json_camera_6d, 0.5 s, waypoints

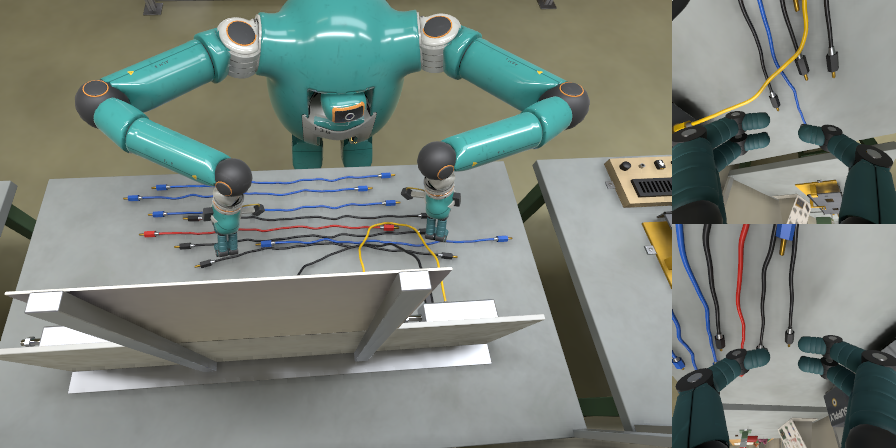R -274 37 908, -34 53 78, 36 84 -42, 27, tips 0 -22 129, 12 22 130, -12 22 130. L 253 4 912, 27 52 81, 37 -83 41, 27, tips 0 23 129, 12 -22 130, -12 -22 131. Base. Camera 931, 3 -44 -90
{"right": {"position": [-0.274, 0.037, 0.908], "rotation": [0.870, -0.138, 0.474, 0.359, 0.836, -0.416], "gripper": 0.027, "thumb": [0.000, -0.022, 0.129], "index": [0.012, 0.022, 0.130], "middle": [-0.012, 0.022, 0.130]}, "left": {"position": [0.253, 0.004, 0.912], "rotation": [-0.889, -0.188, 0.418, 0.370, -0.832, 0.413], "gripper": 0.027, "thumb": [0.000, 0.023, 0.129], "index": [0.012, -0.022, 0.130], "middle": [-0.012, -0.022, 0.131]}, "base": [0.000, 0.000, 0.000]}

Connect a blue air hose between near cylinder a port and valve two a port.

{"right": {"position": [-0.361, 0.029, 0.944], "rotation": [0.929, 0.113, 0.354, 0.061, 0.893, -0.446], "gripper": 0.027, "thumb": [0.000, -0.023, 0.129], "index": [0.012, 0.022, 0.130], "middle": [-0.012, 0.022, 0.130]}, "left": {"position": [0.252, -0.037, 0.958], "rotation": [-0.949, 0.189, 0.254, -0.062, -0.897, 0.438], "gripper": 0.027, "thumb": [0.000, 0.023, 0.129], "index": [0.012, -0.022, 0.130], "middle": [-0.012, -0.022, 0.130]}, "base": [0.000, 0.000, 0.000]}
